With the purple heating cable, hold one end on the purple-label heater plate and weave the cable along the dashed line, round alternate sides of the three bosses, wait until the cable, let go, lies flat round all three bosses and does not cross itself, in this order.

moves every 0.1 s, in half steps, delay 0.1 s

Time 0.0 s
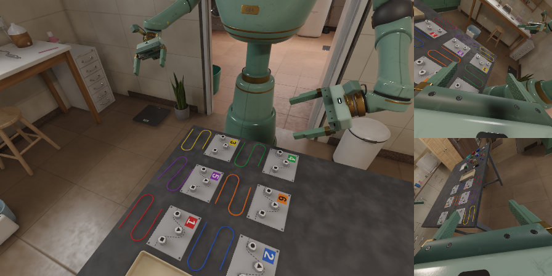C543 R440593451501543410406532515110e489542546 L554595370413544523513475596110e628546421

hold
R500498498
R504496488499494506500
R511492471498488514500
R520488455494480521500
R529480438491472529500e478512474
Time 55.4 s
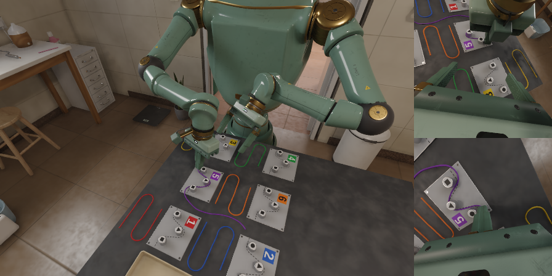C543 R488643369487598488431500572000e448584431 L512628384443573463446500584110e605592365

R500498500
hold
hold
hold
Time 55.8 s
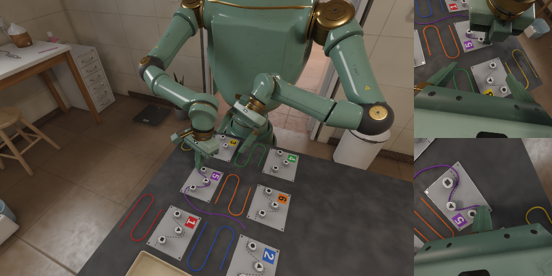C543 R488643368487598488431500572000e448583430 L512628384443573463446500584110e605592365

hold
R502500502
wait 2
R496500501
R491500503
R488500502
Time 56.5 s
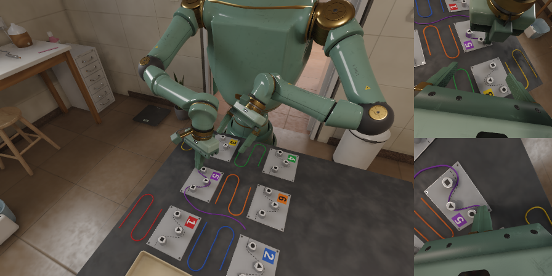C543 R487643369487598488431500572000e448583431 L512628384443573463446500584110e605592365

R488500502
R488500502
R489500502
R494492501
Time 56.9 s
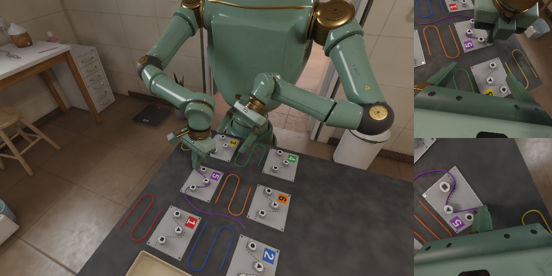C543 R485643369487598488431500572000e446583432 L512628384443573463446500584110e605592365

R496480501
R496460501
R494448501
R496460501
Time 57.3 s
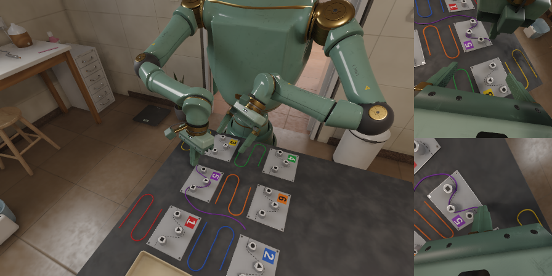C543 R484637369487598487431500572000e445581432 L512628384443573463446500584110e605592365

hold
hold
R500500500
R500500500
R502504500
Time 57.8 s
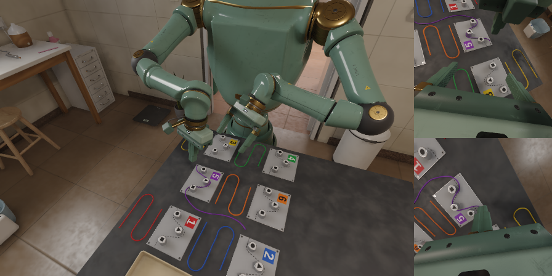C543 R483634369487598488431500572000e443578431 L512628384443573463446500584110e605592365

R502508500502500498500
R502512500
R502512500502500498500
R502510500
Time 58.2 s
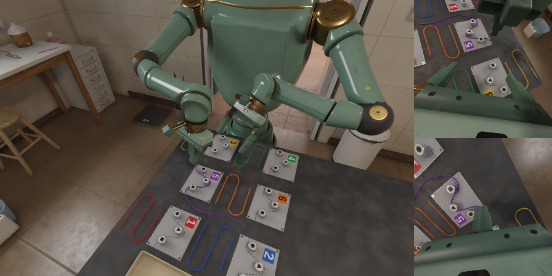C543 R484636369488599489431500572000e444579431 L512628384443573463446500584110e605592365

R502510500500500498500
R502510500500500498500
R502512500502500498500
R502510500
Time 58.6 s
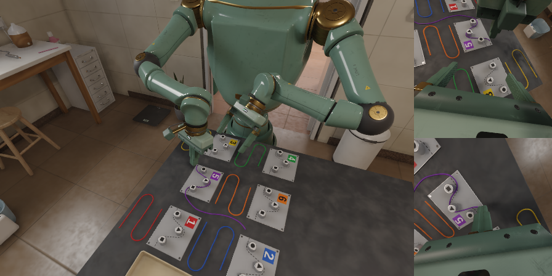C543 R484638369489599490431500572000e445581431 L512628384443573463446500584110e605592365

R502510500
R502510502
R502512502
R502510502500500498500
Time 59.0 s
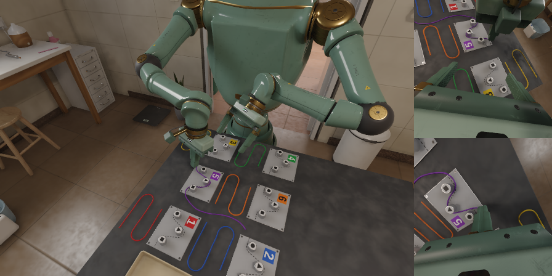C543 R484641369489599491431499572000e446582431 L512628384443573463446500584110e605592365

R502510500
R500510500500500500500
R500512502
R500498500
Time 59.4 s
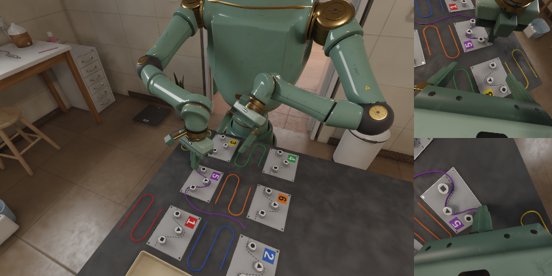C543 R484643369490599491431500572000e446583432 L512628384443573463446500584110e605592365

hold
R500500500
hold
hold
hold
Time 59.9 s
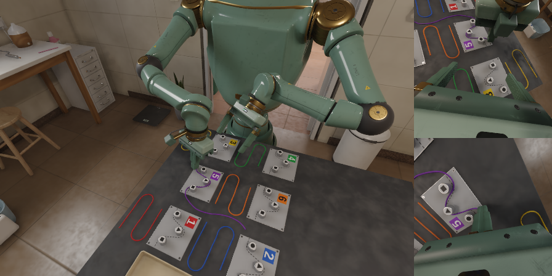C543 R484643369490599491430500572000e446583432 L512628384443573463446500584110e605592365

R500500502
hold
R502500502
R505500507
R510502512
R512502512
R516502511
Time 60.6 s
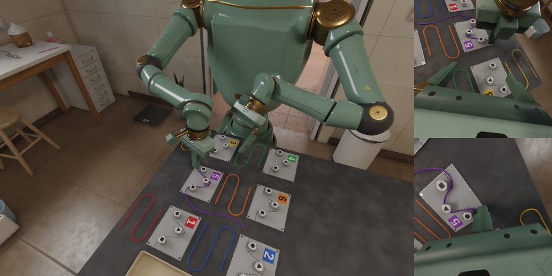C543 R485643370490599491431500572000e446583432 L512628384443573463446500584110e605592365

R519502509
R517502507
R512502500
R505498493
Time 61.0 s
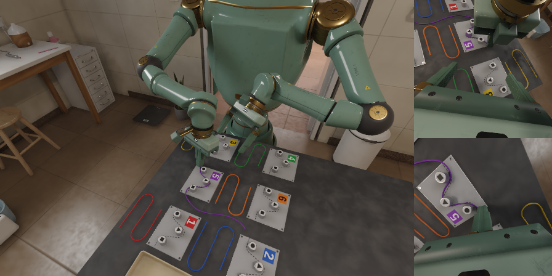C543 R489643372490599491430500572000e446584432 L512628384443573463446500584110e605592365

R501490494
R500478498
R501458508
R502446514
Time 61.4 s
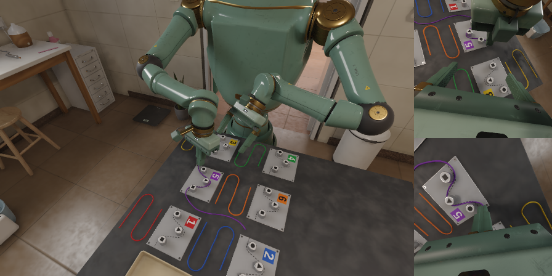C543 R489640371490599491430500572000e447582431 L512628384443573463446500584110e605592365

R500460510
R501484504
hold
hold
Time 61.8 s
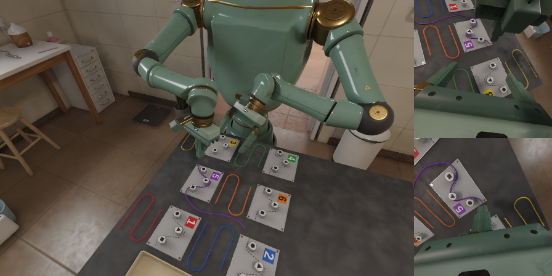C543 R489633373490599491431500572000e444578430 L512628384443573463446500584110e605592365

R487490506493494505540
R472480512486488510540
R461472518482486513540
R456468519477484516540
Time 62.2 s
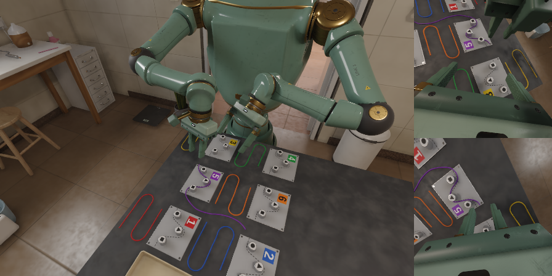C543 R485631374486598484427501568043e441577432 L512628384443573463446500584110e605592365

R454468519477482516540
R454468521477482516537
R454468521477482516500
R454466521477482518500
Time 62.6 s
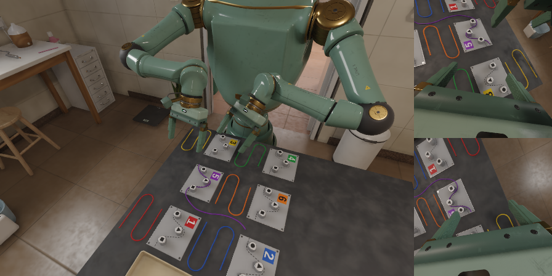C543 R475624378479591464418503557109e431575441 L512628384443573463446500584110e605592365

R456466521479482519500
R458468521479484517500
R463474518481486515500
R469480513484488512500
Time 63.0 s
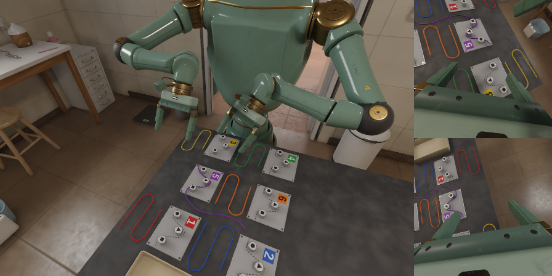C543 R466617383474581447411501546109e423574453 L512628384443573463446500584110e605592365

R483488507491492507500
hold
hold
hold
